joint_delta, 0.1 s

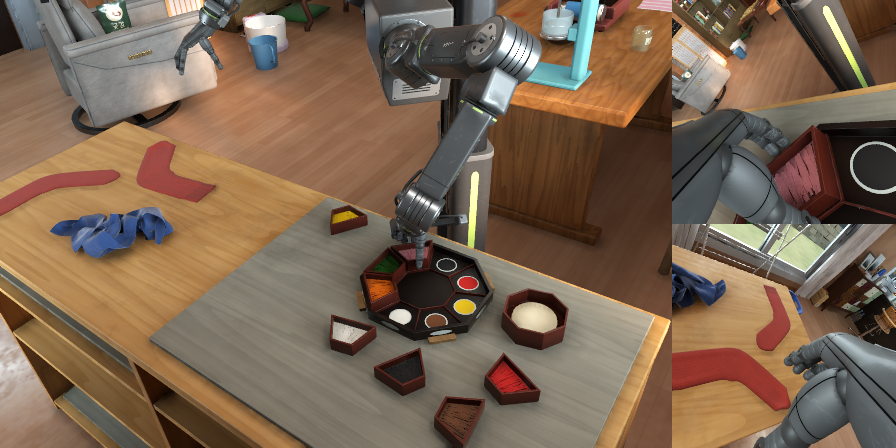R joints 123 26 -112 99 -98 67 -106, 565 -59 1135, 0 0 -100, 100 0 0, 81, tips 13 -10 103, 18 89 104, 3 90 105, -11 90 102, -24 88 86. L joints 42 123 -96 109 -35 60 41, 127 485 901, 1 1 -100, -2 100 1, 68, tips 12 1 105, 20 -79 106, 5 -79 105, -9 -34 52, -18 -34 47. Torso joints 740. Base. Camera 312 1418 1681, -3 -80 -59, -99 10 -9

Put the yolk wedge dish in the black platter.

R500500500500500500500500 L496522520511502517507499t500500500i500500500m500500500r500500502l501501502 B500500500
